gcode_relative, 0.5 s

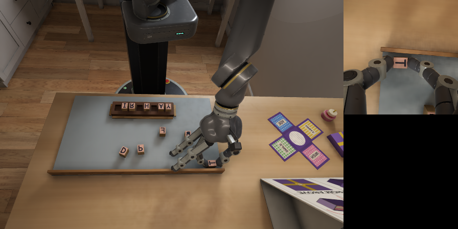R 671 56 841, 40 -11 -91, -20 -98 3, 22, tips 0 -24 176, 30 120 161, 0 21 178, -30 119 162. Camera 824 -160 1406, -51 20 -84, 27 96 7

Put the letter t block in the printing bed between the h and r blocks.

G91 G1 X-7.4 Y-5.5 Z25.7 A0.0 B0.0 C2.5 S7.4
M100 (thumb) 0.0 1.8 0.0
M100 (index) 0.0 -10.5 6.7
M100 (middle) 0.0 -1.4 -0.2
M100 (ring) 0.0 -2.2 1.8
